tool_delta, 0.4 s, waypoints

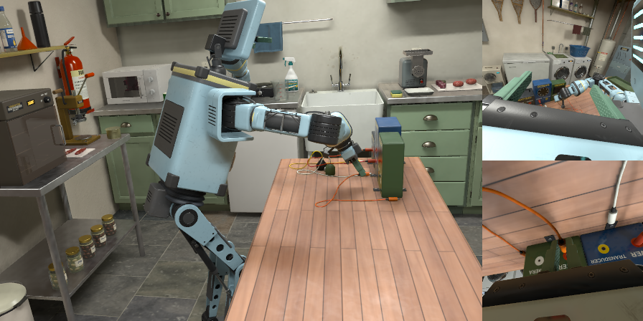R 426 621 1588, 51 86 -11, 20 0 98, 14. L 75 116 1896, 77 7 -64, -64 9 -76, 110. Base. Camera 682, -3 32 95, 100 8 0

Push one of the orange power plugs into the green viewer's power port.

R481500512499499500487 L500500500 B500500500
